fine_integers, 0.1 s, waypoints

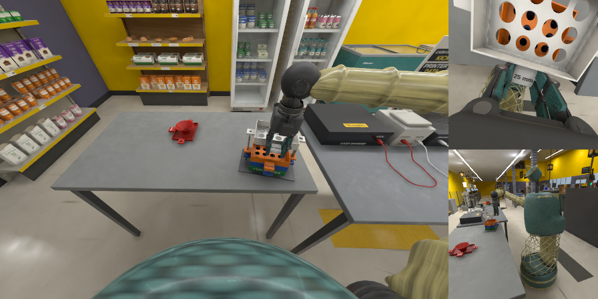R 510 -189 194, 0 1 -100, -23 -97 -1, 39. Base. Head -1 45. Camera 132 -1 567, 71 -1 -71, -1 -100 0
51013,-18883,19381,-31120,3676,-18,3935,0,0,0,-94,7843

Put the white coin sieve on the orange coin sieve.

50983,-18939,18942,-31116,3864,-61,2954,1,1,-4,-72,7837
